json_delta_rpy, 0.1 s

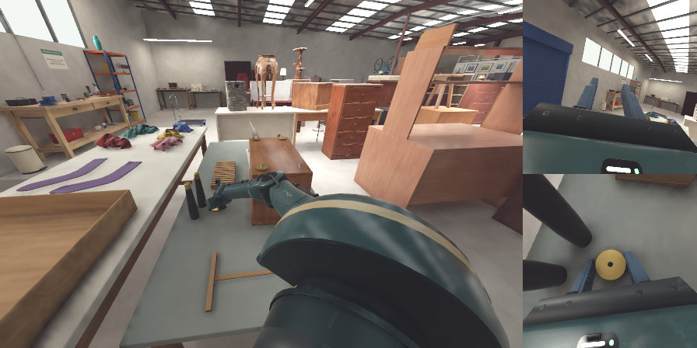R 626 -574 16, 59 -28 -76, -42 -91 0, 52. L 520 260 586, 89 -9 46, -10 -100 0, 42. Base. Head -60 29. Camera 74 -79 584, 44 -76 -48, -87 -50 0

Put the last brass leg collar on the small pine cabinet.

{"right": {"position": {"x": 0.0, "y": -0.4, "z": 0.5}, "rotation": {"roll": 0.1, "pitch": 0.1, "yaw": 0.2}, "grip": 0.13}}
